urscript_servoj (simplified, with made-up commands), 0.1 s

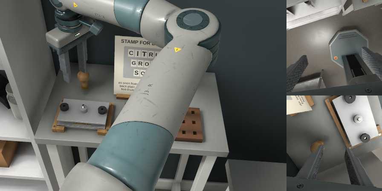R joints 99 20 -97 90 -81 84 6, 632 -39 1004, 1 3 -100, -90 44 1, 50. L joints -31 140 75 132 139 -82 82, 331 162 1233, 0 0 -100, 0 -100 0, 128. Torso joints 706. Camera 6 -332 1611, 69 9 -72, 19 -98 6
right: servoj([1.7310, 0.3432, -1.6938, 1.5795, -1.4198, 1.4646, 0.1085])
right: rq_move(155)
left: servoj([-0.5425, 2.4419, 1.3090, 2.3012, 2.4344, -1.4310, 1.4285])
left: rq_move(0)
set_torso([0.706])

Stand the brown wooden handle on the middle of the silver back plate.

right: servoj([1.7017, 0.2961, -1.6801, 1.4071, -1.4308, 1.5057, -0.4052])
left: servoj([-0.5421, 2.4415, 1.3095, 2.3019, 2.4354, -1.4308, 1.4289])
